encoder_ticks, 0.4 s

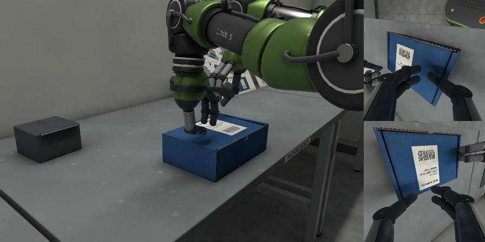R joints -19 17 86 -10 -101 -83, 544 -9 134, -5 50 -86, -19 84 50, 27, tips 0 -23 146, 12 22 147, -12 21 147. L joints -6 -7 110 -6 -105 -63, 438 128 109, 21 -51 -83, -32 77 -56, 11, tips 0 14 143, 12 -14 145, -12 -15 145. Torso joints 692. Base. Camera -52 531 317, 78 -54 -30, -57 -82 1
1831,2236,3027,1930,903,1099,27,0,-23,146,12,22,147,-12,21,147,1984,1965,3298,1982,850,1329,11,0,14,143,12,-14,145,-12,-15,145,692,0,0,2048

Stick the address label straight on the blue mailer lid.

1809,2245,2952,1919,977,1104,12,0,-15,146,12,14,147,-12,13,147,1978,1967,3263,1983,883,1338,20,0,19,146,12,-18,147,-12,-18,147,692,0,0,2048
